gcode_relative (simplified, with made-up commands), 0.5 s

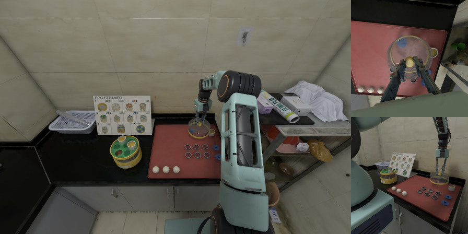R 651 -52 151, 0 0 -100, 33 -94 0, 29. Base. Camera 5 133 763, 75 -2 -66, -2 -100 0

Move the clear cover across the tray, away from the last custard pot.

G91 G1 X-34.3 Y112.8 Z-17.0 A-0.2 B0.3 C-0.5 S0.0
